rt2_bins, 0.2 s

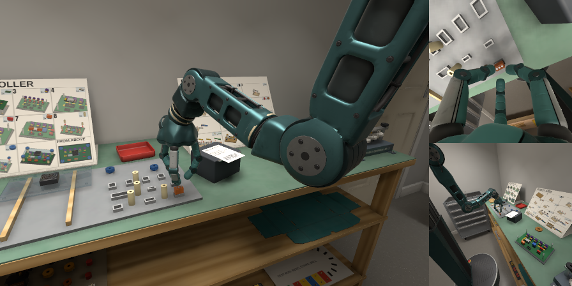R 466 124 68, 0 0 -100, -88 -48 0, 23, tips 0 -20 152, 17 10 152, -17 10 152. Base. Camera -46 290 365, 83 -43 -36, -45 -89 3

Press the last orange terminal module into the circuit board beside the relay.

0 128 128 115 128 128 128 215 128 128 128 128 128 128 128 128 128 128 128 128
